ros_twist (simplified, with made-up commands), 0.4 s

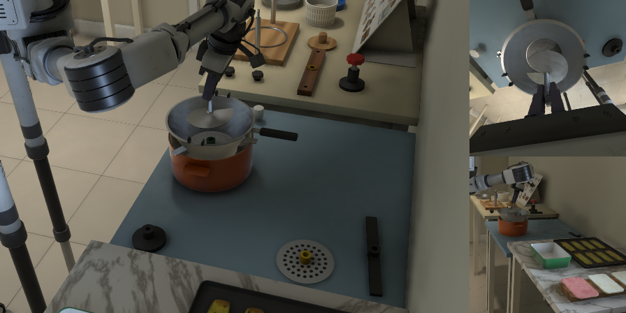R 574 -15 216, -25 9 -96, -36 -93 0, 11. Base. Camera 529 -1112 905, 7 78 -62, 100 -9 0

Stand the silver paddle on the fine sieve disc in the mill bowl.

twist: {linear: {x: 0.000, y: 0.001, z: -0.127}, angular: {x: 0.00, y: 0.00, z: 0.00}}
gripper: {position: 0.000}
cmd_vel: {linear: {x: 0.000, y: 0.000}, angular: {z: 0.000}}
